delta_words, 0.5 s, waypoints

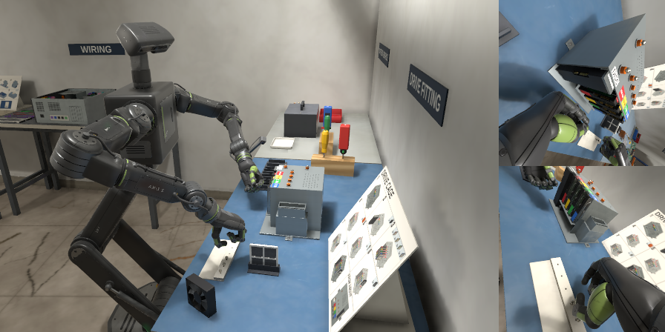R -72 624 949, 1 100 0, 88 -1 47, 8, tips 17 31 106, 18 63 108, 6 43 74, -10 40 66, -21 39 59. L 5 565 1256, -6 -4 -100, -53 -85 7, 0, tips 15 -44 124, 21 -54 126, 4 -50 125, -13 -51 121, -28 -53 109. Base. Camera 676, -1 37 93, 100 3 0

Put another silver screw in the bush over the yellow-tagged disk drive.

R left 14 down 20 near 22 tipaway 0 open 1t500500500i500499500m500500499r500500500l500500500 L away 1 tipaway 0t500496499i500503499m500501500r500500500l500500500 B500500500
